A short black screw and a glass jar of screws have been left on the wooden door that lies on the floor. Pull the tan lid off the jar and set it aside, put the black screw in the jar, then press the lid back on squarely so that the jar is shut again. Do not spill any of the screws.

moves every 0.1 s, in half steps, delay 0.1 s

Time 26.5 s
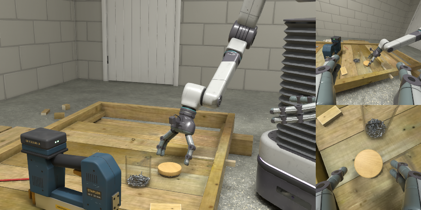C514 R516613516470589466424500565097t500443646i512558647m488557647e589508593 L584548450423518561560490579126t500575645i512426647m488426647e702481390

R489532485t500510501i500492501m500493501
R493516493t500499500i500499500m500499500
R498504498t500506500i500493500m500492500
Rt500496499i500502499m500502499
Rt500499500i500499500m500499500
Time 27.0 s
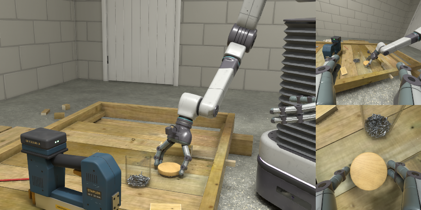C514 R513620513470589466424500565087t500448646i512552647m488551647e587510585 L584548450423518561560490579126t500575645i512426647m488426647e702481390

Rt500503500i500496500m500495500
Rt500510496i500492499m500495500
Rt500510496i500493498m500495500
Rt500498500i500500499m500499500
Rt500506502i500493501m500491500
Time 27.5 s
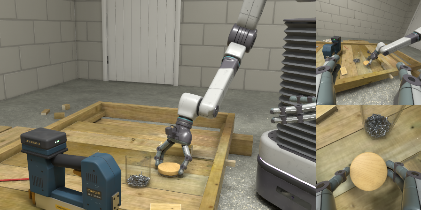C514 R513621513470589466424500565079t500452643i512548646m488549647e587510585 L584548450423518561560490579126t500575645i512426647m488426647e702481390

Rt500517501i500485500m500484499
Rt500527498i500481499m500480498
Ri500482499
Rt500528496i500480498m500479498
Ri500479498
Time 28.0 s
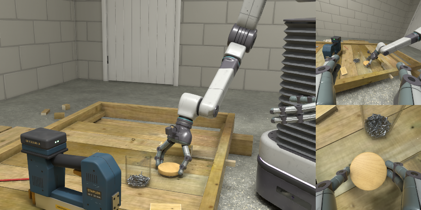C514 R514621513470589466424500565077t500452645i512546646m488546646e587510585 L584548450423518561560490579126t500575645i512426647m488426647e702481390

hold
Rm500478498
hold
hold
R500478500
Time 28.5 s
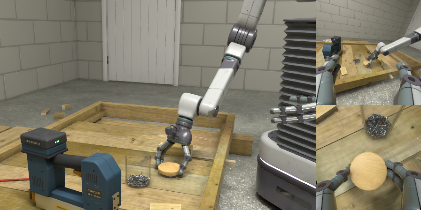C514 R514620513470589466424500565077t500452645i512546646m488546646e587510585 L584548450423518561560490579126t500575645i512426647m488426647e702481390

R500458500e495490529
R500436502
R502420502
R498404498
R491404495e486476540
